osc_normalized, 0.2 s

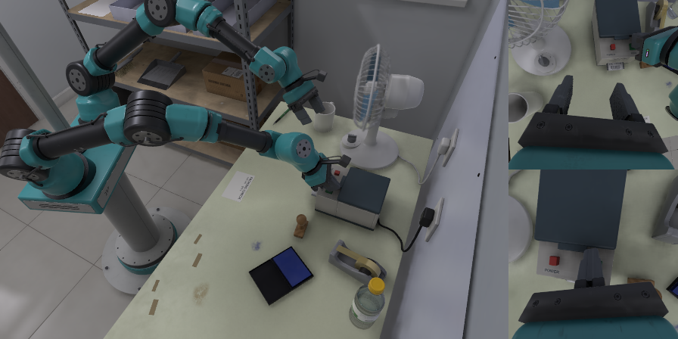R 927 -155 115, 61 -4 -79, -7 -100 0, 0. L 858 45 225, 54 -39 -75, -57 -82 1, 62. Camera 839 -784 908, -15 64 -75, 99 13 -9

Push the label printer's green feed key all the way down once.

[0.000, -0.001, 0.000, 0.000, 0.000, 0.000, 1.00, 0.003, -0.001, 0.002, 0.000, 0.000, 0.000, -0.99]
